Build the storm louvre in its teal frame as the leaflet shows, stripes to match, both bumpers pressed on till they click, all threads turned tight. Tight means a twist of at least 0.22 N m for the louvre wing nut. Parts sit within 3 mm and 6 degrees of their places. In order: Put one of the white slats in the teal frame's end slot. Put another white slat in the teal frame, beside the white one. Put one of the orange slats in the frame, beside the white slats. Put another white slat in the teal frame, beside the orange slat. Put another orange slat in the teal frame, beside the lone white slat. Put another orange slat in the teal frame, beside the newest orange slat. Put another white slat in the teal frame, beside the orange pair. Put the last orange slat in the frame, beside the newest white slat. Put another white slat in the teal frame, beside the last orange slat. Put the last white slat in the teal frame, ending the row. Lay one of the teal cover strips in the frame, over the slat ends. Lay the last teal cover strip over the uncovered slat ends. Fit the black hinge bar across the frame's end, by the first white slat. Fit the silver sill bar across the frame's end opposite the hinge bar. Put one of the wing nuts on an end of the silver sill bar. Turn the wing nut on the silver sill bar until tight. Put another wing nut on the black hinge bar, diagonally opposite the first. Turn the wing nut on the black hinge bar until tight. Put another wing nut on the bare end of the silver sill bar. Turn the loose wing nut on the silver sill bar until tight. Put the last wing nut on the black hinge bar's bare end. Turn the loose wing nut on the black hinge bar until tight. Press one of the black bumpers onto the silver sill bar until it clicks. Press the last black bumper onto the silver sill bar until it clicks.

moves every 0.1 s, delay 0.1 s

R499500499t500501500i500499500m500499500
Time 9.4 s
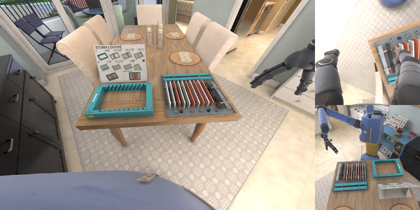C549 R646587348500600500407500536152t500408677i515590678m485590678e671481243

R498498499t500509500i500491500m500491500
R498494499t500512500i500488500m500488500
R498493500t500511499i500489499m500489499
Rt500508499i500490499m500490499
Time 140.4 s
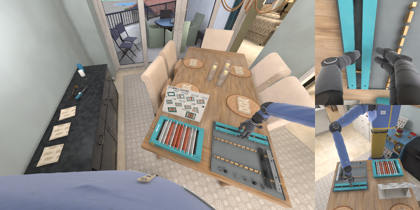C549 R691731358500600499463499407041t500468676i515531678m485531678e678573275

hold
hold
hold
R499508499
R499515498501500499500e497516501
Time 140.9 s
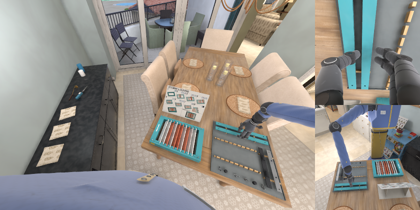C549 R691732358500600499463500407041t500468676i515531678m485531678e678573275

R499516498e497519501
R499512499t500504500i500496500m500495500e497516501
R499508500i500495500m500494500e497513502
R499505500t500504500i500495500
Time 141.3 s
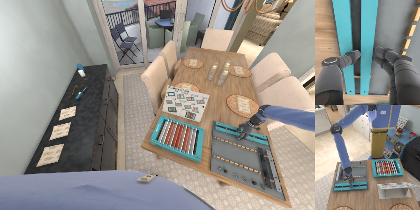C549 R691738357501600500463500407037t500470676i515529678m485529678e677579275

R499502500500500500500t500498500i500495500m500494500
R499501500i500495500m500499500
Rt500504499i500498499m500497499
Rt500515496i500494497m500492497
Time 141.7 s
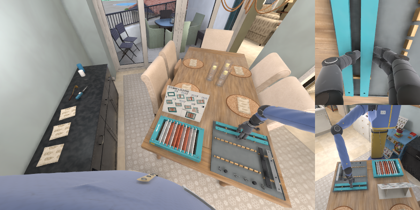C549 R691739358501600500463500407033t500469676i515524678m485524678e677581276

Rt500522493i500488495m500486495
Rt500522492i500484495m500484494
Rt500521492m500483494
hold
R499498500
R499491500
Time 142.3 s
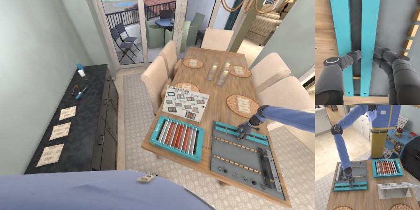C549 R691739358501600500463500407028t500473676i515524678m485524678e677581276

R499481499
R499470498
R497463498
R488459498
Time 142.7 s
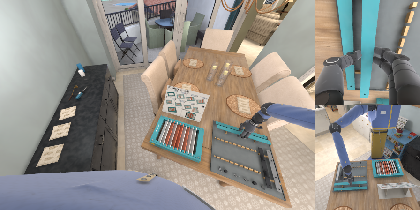C549 R691730357501600500463501407028t500473676i515524678m485524678e679576273

R477463495
R463477493e504485496
R452491492
R446499491
